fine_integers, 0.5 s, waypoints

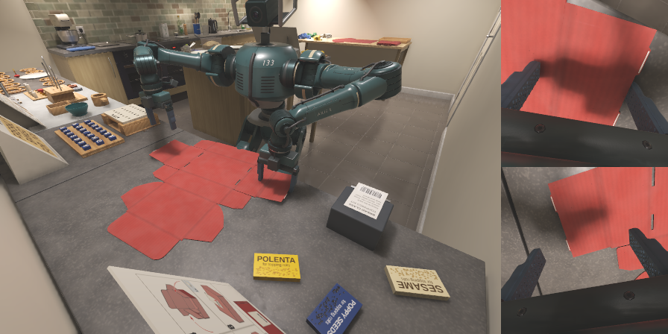R 448 -222 125, 0 4 -100, 1 100 4, 100. L 445 251 16, 0 -4 -100, 1 100 -4, 100. Base. Camera 979 461 480, -71 -40 -58, -49 87 -1
44849,-22234,12456,-100,-31408,-639,10004,44459,25115,1638,-96,-31377,551,9983,0,0,0

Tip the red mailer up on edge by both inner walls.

44832,-22209,12470,-98,-31413,-638,10004,44506,23819,5489,-118,-31385,662,9978,-13,10,1
